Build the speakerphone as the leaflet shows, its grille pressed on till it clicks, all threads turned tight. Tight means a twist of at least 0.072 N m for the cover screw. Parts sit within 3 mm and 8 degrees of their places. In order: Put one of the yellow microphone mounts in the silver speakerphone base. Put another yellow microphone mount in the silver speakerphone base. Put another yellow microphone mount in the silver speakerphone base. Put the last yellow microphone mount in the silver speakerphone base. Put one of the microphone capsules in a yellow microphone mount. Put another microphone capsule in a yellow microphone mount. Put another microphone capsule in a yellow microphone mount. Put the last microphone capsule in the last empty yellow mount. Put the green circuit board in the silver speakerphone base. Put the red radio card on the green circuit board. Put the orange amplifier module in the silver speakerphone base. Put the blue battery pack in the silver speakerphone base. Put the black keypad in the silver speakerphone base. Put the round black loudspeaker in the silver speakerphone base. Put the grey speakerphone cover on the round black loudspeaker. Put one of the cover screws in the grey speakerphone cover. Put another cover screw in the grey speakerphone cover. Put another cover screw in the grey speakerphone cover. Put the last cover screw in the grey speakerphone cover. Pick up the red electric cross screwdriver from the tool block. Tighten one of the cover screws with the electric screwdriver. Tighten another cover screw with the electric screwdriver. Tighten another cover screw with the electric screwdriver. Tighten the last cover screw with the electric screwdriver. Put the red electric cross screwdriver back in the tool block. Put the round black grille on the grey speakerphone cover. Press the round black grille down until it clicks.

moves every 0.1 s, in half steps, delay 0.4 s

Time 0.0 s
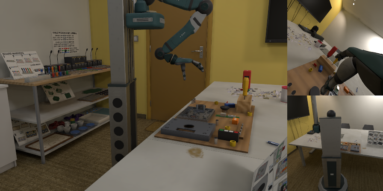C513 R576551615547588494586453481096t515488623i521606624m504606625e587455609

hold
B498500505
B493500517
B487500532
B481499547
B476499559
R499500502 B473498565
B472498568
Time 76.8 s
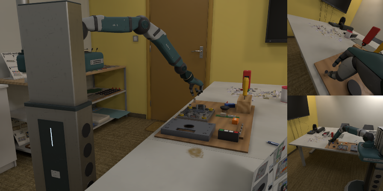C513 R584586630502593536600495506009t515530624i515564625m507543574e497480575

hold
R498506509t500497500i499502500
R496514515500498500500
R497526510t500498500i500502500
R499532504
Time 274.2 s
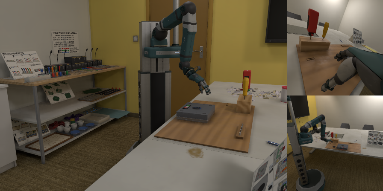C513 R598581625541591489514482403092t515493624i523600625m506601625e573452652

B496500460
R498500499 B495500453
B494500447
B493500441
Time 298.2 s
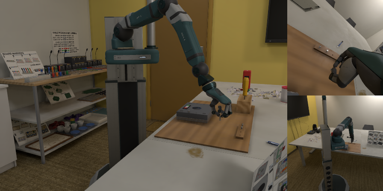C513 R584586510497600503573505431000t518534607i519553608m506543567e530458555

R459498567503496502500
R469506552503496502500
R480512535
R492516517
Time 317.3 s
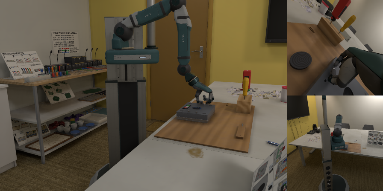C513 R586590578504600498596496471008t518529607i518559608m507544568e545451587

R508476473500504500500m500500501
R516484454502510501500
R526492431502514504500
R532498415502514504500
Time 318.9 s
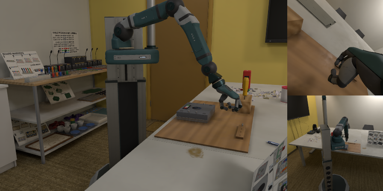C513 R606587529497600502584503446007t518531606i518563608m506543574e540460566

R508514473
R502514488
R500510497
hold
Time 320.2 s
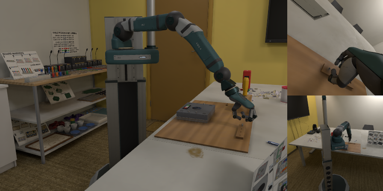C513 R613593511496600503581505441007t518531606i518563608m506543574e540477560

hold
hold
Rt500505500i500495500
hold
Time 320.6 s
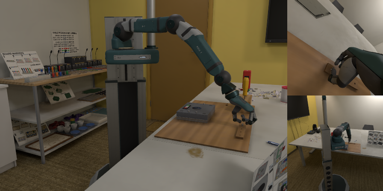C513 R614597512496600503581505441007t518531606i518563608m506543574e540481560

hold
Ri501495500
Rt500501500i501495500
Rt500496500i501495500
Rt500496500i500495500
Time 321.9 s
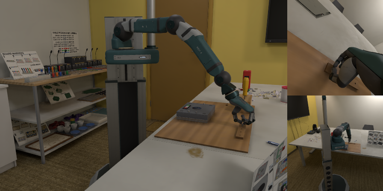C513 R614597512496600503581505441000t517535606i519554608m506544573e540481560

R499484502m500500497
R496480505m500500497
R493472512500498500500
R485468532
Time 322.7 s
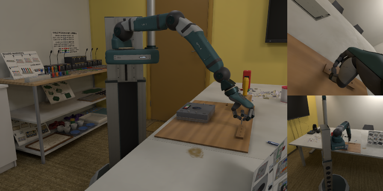C513 R613592513496600503581505442000t518535606i519553608m506544568e540474561

R455490592502490501500
R455492592502490501500
R454492594502488501500
R455492592502488501500
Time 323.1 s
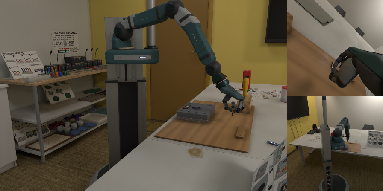C513 R605586528496600502584505446000t518535606i519553608m506544567e539460566

R455492592502488501500
R455492592502486501500
R456492590502486501500
R458494585502486501500
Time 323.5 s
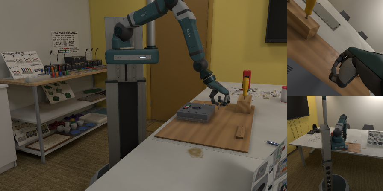C513 R595584548495600502588505453000t518535606i519553608m506544567e539449574

R463498578502486501500
R471504566502488501500
R477510551502490501500
R484516533500494500500
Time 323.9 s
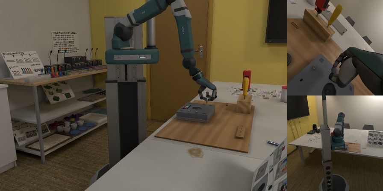C513 R585582567495600502592505462000t518535606i519553608m506544567e539442582

R493518515
R498514506
R500506503502500501500
hold
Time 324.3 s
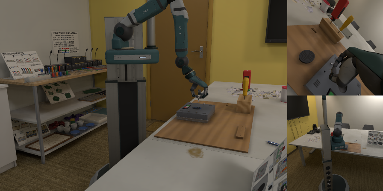C513 R578582581494600502595506471000t518535606i519553608m506544567e540441589

hold
hold
R500500497496498492500
R498500496494498485500
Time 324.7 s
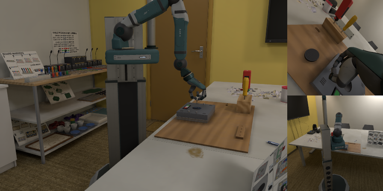C513 R577585583494600502596506472000t518535606i519553608m506544567e542443589

R497502498496498489500
R498506499
R500506500
R500504500
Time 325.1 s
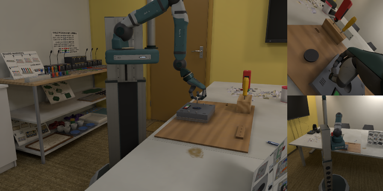C513 R577585583498600500596502472000t518535606i519553608m506544567e542444589

R500504500
R500504500
hold
hold
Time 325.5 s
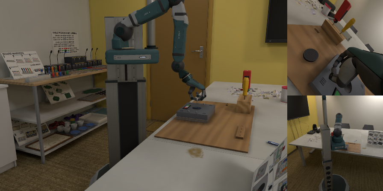C513 R577586583501600499596499473000t518535606i519553608m506544567e543446589

hold
R500502500
R500504500t499502499m500500499
R500506500501502498500
R500506500
R499506502500500500500
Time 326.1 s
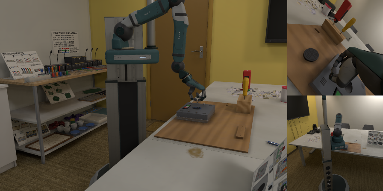C513 R577587583501600499596499473000t518535606i519553608m506544567e544447589

R499508502
R500508500
R500506500
hold
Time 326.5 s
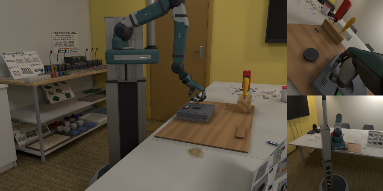C513 R577588583502600499596498472000t517534606i519553608m506544566e544448589

R500502500
hold
hold
Rt500501500i500498499
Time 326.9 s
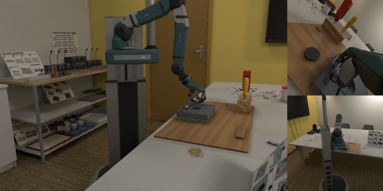C513 R577590583502600499596498472000t517534607i519553608m506544566e545449588

Rt499500500i500499500
Rt500498500i500502500
Rt500495500i500505500
Rt500492500i499511499m500500502
Rt501497500m500500505
Rt501501500i499505500m500500506
Rm500500505
R500492500m500500503
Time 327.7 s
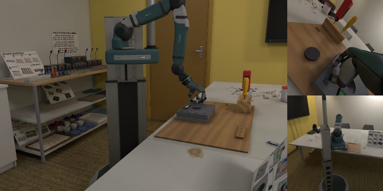C513 R577590583501600499596498472004t517531607i519556608m506544566e545450588

R500482500
R503474502m500500501
R512468507500498500500
R520468511500496500500
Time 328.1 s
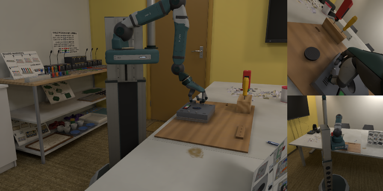C513 R577590583501600499596498472008t518530607i518563608m506544573e545450588

R524476514500494500500
R523484513
R515490510
R509494505500498500500
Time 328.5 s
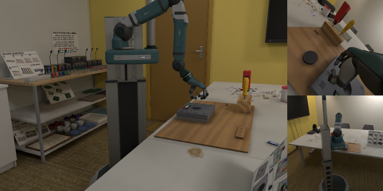C513 R579584584502600499596498473008t518531607i518563608m506544574e543445590

hold
R502500501
hold
hold
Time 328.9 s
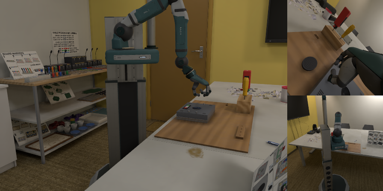C513 R583581586502600499597498476008t518531607i518563608m506544574e542441592

B499500496
B496500486
B492500471
R498500499 B488500457
B484501445
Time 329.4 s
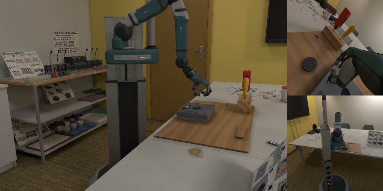C513 R583581586502600499597498476008t518531607i518563608m506544574e542441593

B481501436
R500498500 B480501431
B480501429
R498500499 B481501431
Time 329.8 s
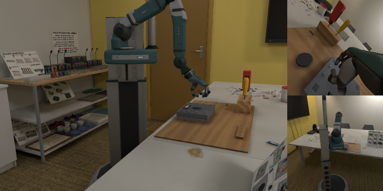C513 R579581579501600499594498467008t518531607i518563608m506544574e539441590

B482501437
B484501446
B487501457
R500500500 B492500471
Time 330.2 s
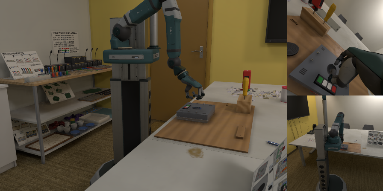C513 R567580566501600499585498447008t518531607i518563608m506544574e530441585

B496500486
R502500501 B495500497
R502500501 B485500501
B472500501
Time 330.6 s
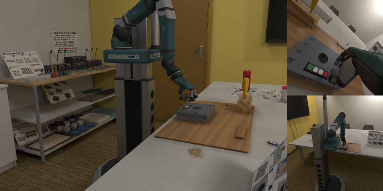C513 R557581558501600498576498435008t518531607i518563608m506544574e523441583

B460500500
B451500500
B443500499
B439500499
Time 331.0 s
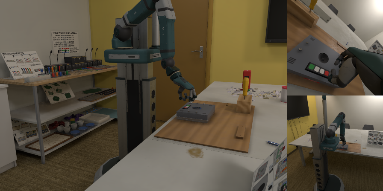C513 R558581561501600499575498434008t518531607i518563608m506544574e523441585

B438500499
B441500500
B446500500
B454500499
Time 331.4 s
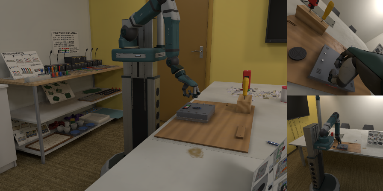C513 R567581582501600499575498434008t518531607i518563608m506544574e532441604

B465500499
B477500500
B490500500
hold
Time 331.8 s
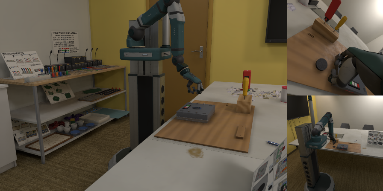C513 R578581605501600498575498434008t518531607i518563608m506544574e543441628

hold
Rt500500501i499501502m500500501 B500500500
Rt500494508i499508510m499500510
Rt501481516i500523516m498511531
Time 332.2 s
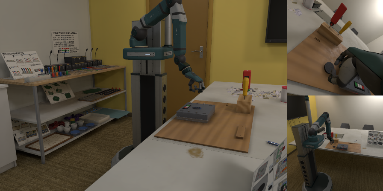C513 R581581612501600498575498434008t518531607i518563608m506544574e547441637

R498500499t500466516i504535514m499539547
Rt499467509i504530506m500554540
Rt498477501i506516500
Rt497488498i504508498m502527502
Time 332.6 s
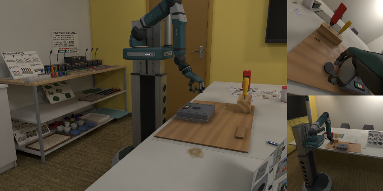C513 R581581612501600498575498434013t518527611i517568615m506543580e547441637

Rm501515499
Rt499497499
hold
hold
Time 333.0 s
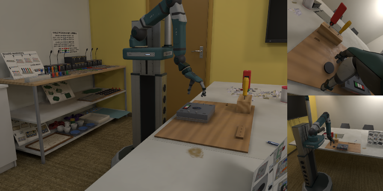C513 R581581612501600498575498434092t517492624i522602625m505595626e547441637

hold
R500482500t500516501i500485501m500489500
R502462501t500517501i500484501m500488500
R504438501t500516501i500486501m500488500
R510420500500498500500t500506500i500495500m500488500
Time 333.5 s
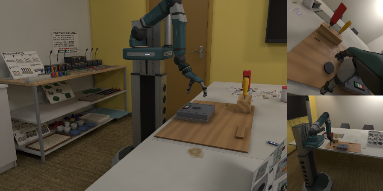C513 R581581612501600498575498434096t515488623i524606624m506606625e547441637

R523410500500494500500t500504500i500496500m500495500
R538410500500492503500t500502500m500495500
R554422499500490503500t500505500i500499500m501500500
R568440498500490500500t500501500i500499500m500498500
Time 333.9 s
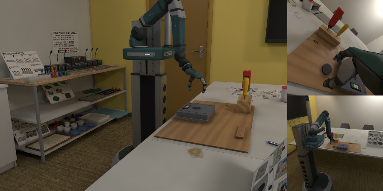C513 R582573612501600498575498434074t515504624i524591625m506595625e544434641

R584454497500488500500
R595462493499486502500t500498500
R600468490499488502500m500499500
R601470486500490500500
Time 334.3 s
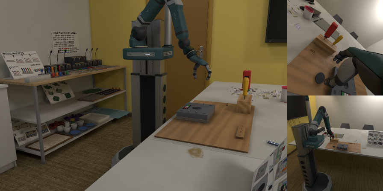C513 R589554612500600498578499438065t515508624i524587625m506588625e536421651

R601474483500490500500
R602474481500490500500
R601476478498492499500
R599478479498494499500
